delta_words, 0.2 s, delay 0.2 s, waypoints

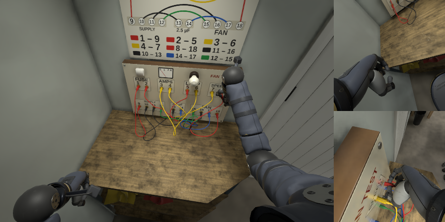R 269 488 571, -33 76 56, 87 47 -13, 1, tips 16 36 106, 21 57 108, 6 46 62, -10 43 56, -22 41 51. L -280 568 154, -1 99 -15, 21 -14 -97, 7, tips 17 -31 106, 18 -63 108, 6 -43 74, -10 -41 66, -22 -39 59. Base. Head -18 46. Camera 728, 0 72 70, 100 0 0

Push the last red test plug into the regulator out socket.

R right 2 away 17 tipaway 3 cw 2 close 1t506523485i503478484m500499501r500500500l500500500 L away 1 tipaway 0 open 1t500500500i500500500m500499499r500500500l500500500 B500500501
